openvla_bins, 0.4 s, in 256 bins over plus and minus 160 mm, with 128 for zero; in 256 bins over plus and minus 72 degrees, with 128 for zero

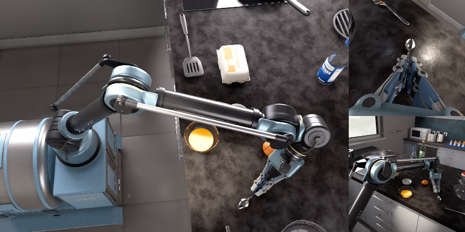R 278 230 1041, -48 74 47, -64 -66 38, 9. Camera 1980, -2 -44 -90

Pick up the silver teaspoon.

128 128 128 128 129 128 14
